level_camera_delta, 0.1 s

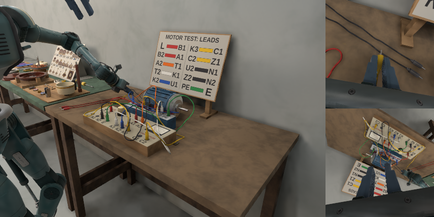R -203 -12 645, 31 87 38, -95 31 8, 20. L -183 394 1238, 55 66 51, 72 -6 -69, 11. Base. Camera 456, 0 37 93, 100 0 0

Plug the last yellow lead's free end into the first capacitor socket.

R500500500 L503443486480490489489 B500500500
